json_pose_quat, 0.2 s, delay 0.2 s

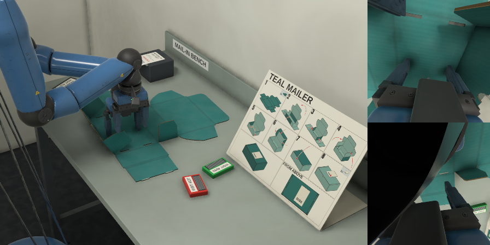R 423 -108 97, -2 0 -100, 100 -1 -2, 80. L 433 -5 15, 0 0 -100, -100 1 0, 93. Base. Camera -96 -1494 1055, 38 75 -54, 89 -45 1
{"right": {"position": [0.423, -0.108, 0.097], "rotation": [0.006, -0.711, -0.703, 0.009], "gripper": 0.080}, "left": {"position": [0.433, -0.005, 0.015], "rotation": [0.001, 0.702, -0.712, 0.001], "gripper": 0.093}, "base": [0.000, 0.000, 0.000]}

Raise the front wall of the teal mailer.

{"right": {"position": [0.440, -0.109, 0.084], "rotation": [-0.002, -0.704, -0.710, 0.002]}, "left": {"position": [0.433, -0.004, 0.008], "rotation": [0.000, 0.702, -0.712, 0.001], "gripper": 0.094}}
